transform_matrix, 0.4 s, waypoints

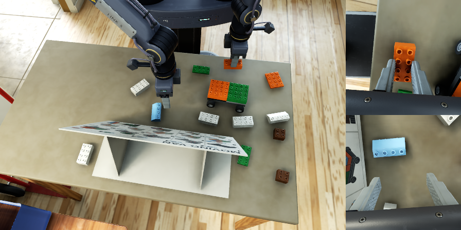R 457 -73 85, 0 0 -100, -100 3 0, 72. L 299 162 51, 0 0 -100, 100 -6 0, 25. Base. Camera 895 -20 773, -47 -5 -88, 0 100 -5
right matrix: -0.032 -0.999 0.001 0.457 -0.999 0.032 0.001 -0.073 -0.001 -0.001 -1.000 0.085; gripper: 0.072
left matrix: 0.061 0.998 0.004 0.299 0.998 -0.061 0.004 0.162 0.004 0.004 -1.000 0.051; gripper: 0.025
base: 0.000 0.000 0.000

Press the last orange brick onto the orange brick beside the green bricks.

right matrix: -0.033 -0.999 0.000 0.480 -0.999 0.033 0.001 -0.117 -0.001 0.000 -1.000 0.053
left matrix: -0.427 0.904 0.002 0.307 0.904 0.427 0.005 0.158 0.004 0.004 -1.000 0.076; gripper: 0.014
